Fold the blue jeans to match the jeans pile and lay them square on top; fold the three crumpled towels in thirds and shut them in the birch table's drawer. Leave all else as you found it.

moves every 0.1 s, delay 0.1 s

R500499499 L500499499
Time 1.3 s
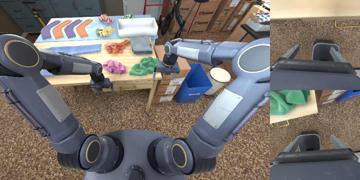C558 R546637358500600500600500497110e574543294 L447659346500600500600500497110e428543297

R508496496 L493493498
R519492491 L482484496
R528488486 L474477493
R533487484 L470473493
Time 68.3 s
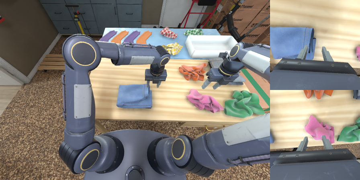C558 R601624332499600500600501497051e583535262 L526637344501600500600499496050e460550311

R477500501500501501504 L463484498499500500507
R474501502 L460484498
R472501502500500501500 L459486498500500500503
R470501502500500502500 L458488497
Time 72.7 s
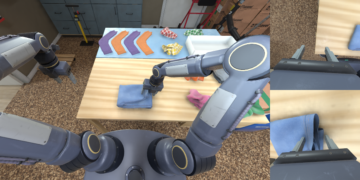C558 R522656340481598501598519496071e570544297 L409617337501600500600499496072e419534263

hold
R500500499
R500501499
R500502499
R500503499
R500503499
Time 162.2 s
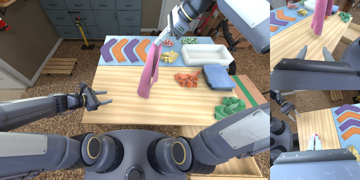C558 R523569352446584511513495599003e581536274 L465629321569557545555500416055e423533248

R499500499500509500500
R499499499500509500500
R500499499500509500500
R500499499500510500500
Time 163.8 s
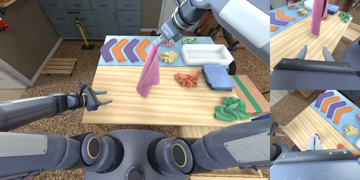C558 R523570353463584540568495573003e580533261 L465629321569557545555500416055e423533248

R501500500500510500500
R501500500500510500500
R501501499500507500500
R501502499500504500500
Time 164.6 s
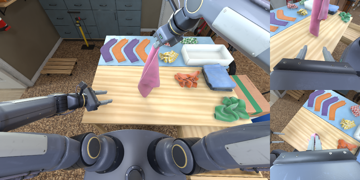C558 R523573353470584546579495561003e579533259 L465629321569557545555500416055e423533248

R501513499
R501514499
R500514498
R500512498
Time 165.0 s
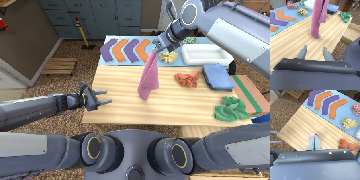C558 R523580353470584546579495561003e580533258 L465629321569557545555500416055e423533248

R501507499
hold
R500499499
hold
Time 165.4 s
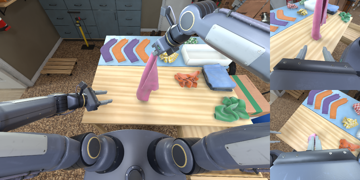C558 R523583353470584546579495561003e580533258 L465629321569557545555500416055e423533248

hold
hold
hold
R500499500
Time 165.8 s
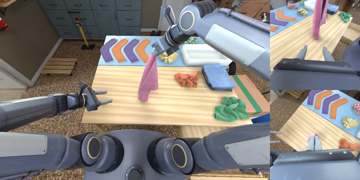C558 R523583353470584546579495561003e580533258 L465629321569557545555500416055e423533248

hold
hold
hold
hold
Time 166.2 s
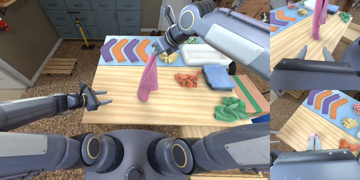C558 R523583353470584546579495561003e580533259 L465629321569557545555500416055e423533248

hold
hold
hold
hold
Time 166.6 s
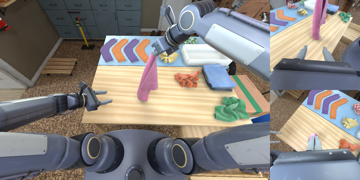C558 R523583353470584546579495561003e580533258 L465629321569557545555500416055e423533248

hold
hold
hold
hold
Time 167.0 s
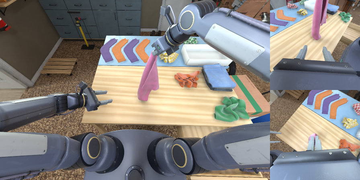C558 R523583353470584546579495561003e580533258 L465629321569557545555500416055e423533248

hold
hold
hold
hold
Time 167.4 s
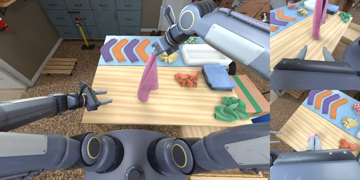C558 R523583353470584546579495561003e580533258 L465629321569557545555500416055e423533248

hold
hold
hold
hold
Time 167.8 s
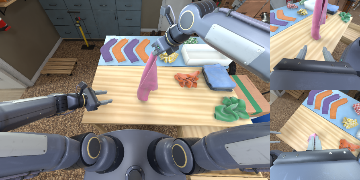C558 R523583353470584546579495561003e580533258 L465629321569557545555500416055e423533248

hold
hold
hold
hold
hold
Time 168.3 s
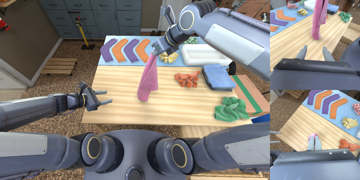C558 R523583353470584546579495561003e580533258 L465629321569557545555500416055e423533248

hold
hold
hold
hold
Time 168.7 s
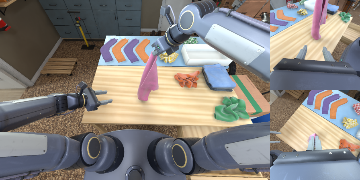C558 R523583353470584546579495561003e580533258 L465629321569557545555500416055e423533248

hold
hold
hold
hold
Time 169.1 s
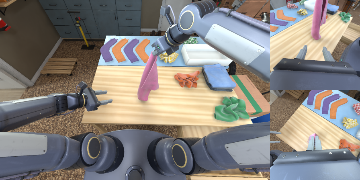C558 R523583353470584546579495561003e580533258 L465629321569557545555500416055e423533248

hold
hold
hold
hold
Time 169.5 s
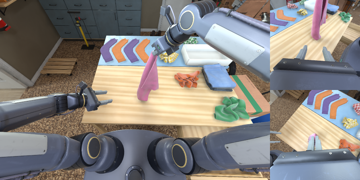C558 R523583353470584546579495561003e580533258 L465629321569557545555500416055e423533248

hold
hold
hold
hold
hold
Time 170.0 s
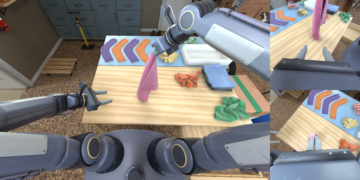C558 R523583353470584546579495561003e580533258 L465629321569557545555500416055e423533248

hold
hold
hold
hold
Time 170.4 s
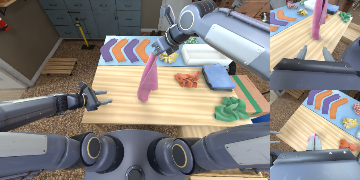C558 R523583353470584546579495561003e580533258 L465629321569557545555500416055e423533248

hold
L512502507501505498495
L525504515502510495489
L532506520502513494500
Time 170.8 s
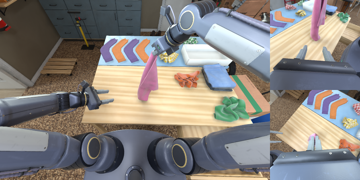C558 R523583353470584546579495561003e580533259 L468630324572555542550500413055e422533253

L533506521502514493483
L534506522502515492500
L536505522503515492494
L536505522503515493500
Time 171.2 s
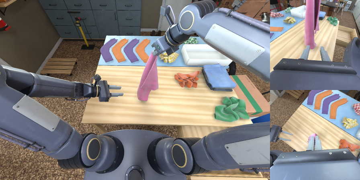C558 R523583353470584546579495561003e580533258 L481633332584547528533498406037e421537279

L533505520503514493495
L530505518502513493500
L526504516502511494500
L515502509502507497500
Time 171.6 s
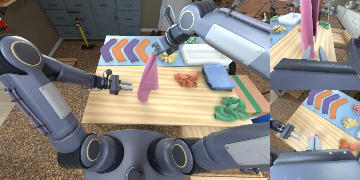C558 R523583353470584546579495561003e580533258 L497636342593536508509499400026e425546300

L504500502501502499500
L500499499
hold
hold
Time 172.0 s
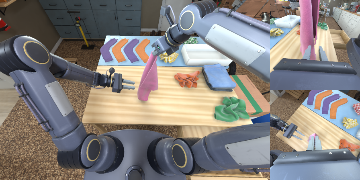C558 R523583353470584546579495561003e580533258 L500636344594534505505500400026e427549305

hold
hold
hold
L499499499
hold
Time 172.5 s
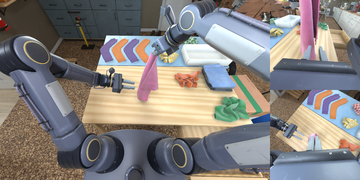C558 R523583353470584546579495561003e579533258 L500636344594534505505500400026e426549305

hold
hold
hold
hold
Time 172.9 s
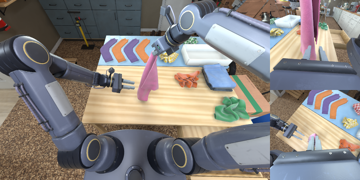C558 R523583353470584546579495561003e580533258 L499636344594534505505500400026e426549305

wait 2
L505501497
L509503496
L511504495
L512504495
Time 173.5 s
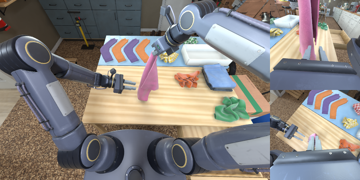C558 R523583353470584546579495561003e579533258 L502637343594534505505500400026e427549306

L513504496
L514504497
L514504498
L514504498
